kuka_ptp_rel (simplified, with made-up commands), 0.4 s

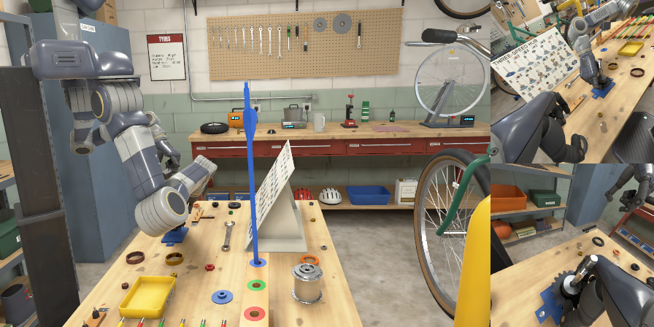R joints 79 36 -115 107 65 -76 -36, 256 -80 907, -33 -4 -94, 17 98 -10, 32, tips 16 14 107, 16 79 108, 6 45 80, -10 41 64, -21 39 58. L joints 81 49 -97 116 80 -76 -26, 323 136 1015, -24 -12 -96, -45 89 0, 27, tips 17 -18 106, 16 -76 108, 6 -43 74, -10 -40 66, -21 -39 60. Torso joints 710. Base. Camera -156 -1100 1393, 55 79 -26, 82 -58 -3

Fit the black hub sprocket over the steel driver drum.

R: PTP_REL {A1 -4.75, A2 0.12, A3 7.12, A4 -0.62, A5 1.97, A6 -3.39, A7 0.68}
R: GRIP(32.1)
R: SET_middle({middle_x 0.1, middle_y -0.7, middle_z -0.1})
L: PTP_REL {A1 -0.37, A2 -1.16, A3 -1.12, A4 -5.22, A5 0.93, A6 0.45, A7 -5.52}
L: GRIP(37.2)
L: SET_thumb({thumb_x -1.9, thumb_y 6.8, thumb_z 7.1})
L: SET_index({index_x -1.0, index_y -7.0, index_z 6.5})
